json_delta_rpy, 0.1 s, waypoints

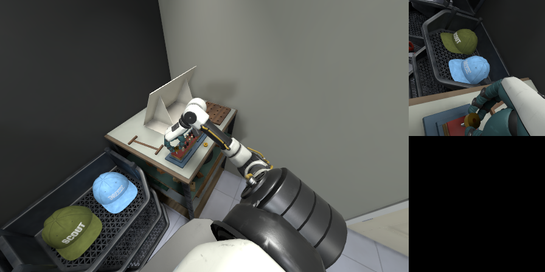R 437 -278 97, 1 -1 -100, 52 85 0, 16, tips 15 31 124, 24 63 125, 6 61 125, -10 43 56, -22 42 51. Base. Head -46 45. Camera 62 -72 603, 48 -50 -72, -72 -70 1

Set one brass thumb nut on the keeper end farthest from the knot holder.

{"arm": {"position": {"x": 0.0, "y": 0.1, "z": -8.1}, "rotation": {"roll": 0.5, "pitch": 0.0, "yaw": -0.6}, "grip": 0.02, "thumb": {"thumb_x": 2.0, "thumb_y": 19.7, "thumb_z": -6.7}, "index": {"index_x": -1.7, "index_y": -11.1, "index_z": -3.8}, "middle": {"middle_x": -0.3, "middle_y": -8.6, "middle_z": -3.8}, "ring": {"ring_x": -0.1, "ring_y": 0.2, "ring_z": -0.1}, "little": {"little_x": 0.4, "little_y": 0.0, "little_z": -0.1}}, "base": {"forward": 0.0, "left": -0.1, "turn_left": 0.0}, "head": {"pan": 0.9, "tilt": 0.1}}
